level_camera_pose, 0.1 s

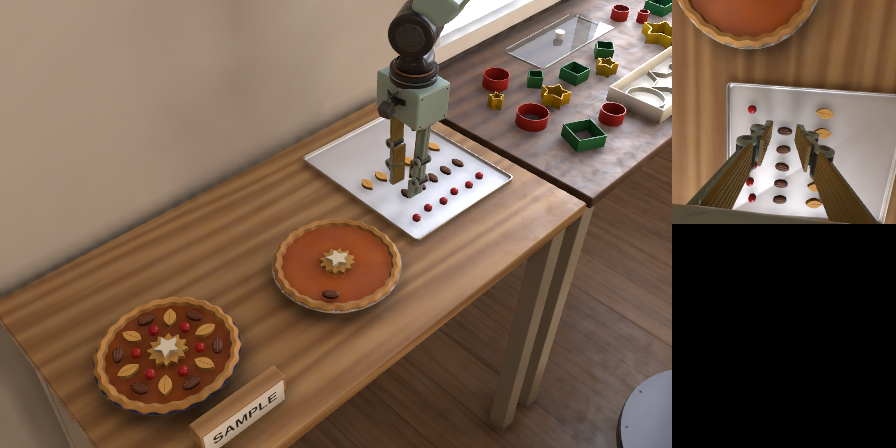R 139 945 1183, 0 100 0, -60 0 80, 43. Camera 998, 0 67 74, 100 1 0
R535736546500600500440500580043

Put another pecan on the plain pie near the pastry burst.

R535739546500600500437500577043
